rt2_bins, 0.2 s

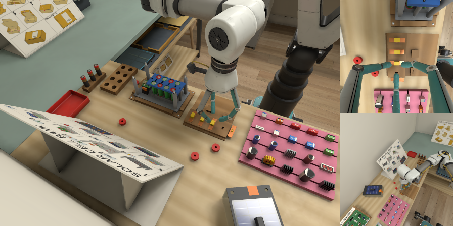R 483 -225 880, 0 0 -100, -86 51 0, 29, tips 0 -21 200, 18 10 200, -18 10 199. Base. Camera 872 -144 1409, -52 -32 -79, -45 89 -7

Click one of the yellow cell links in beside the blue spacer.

0 127 129 112 128 128 127 212 128 128 128 128 128 128 128 128 128 128 128 128
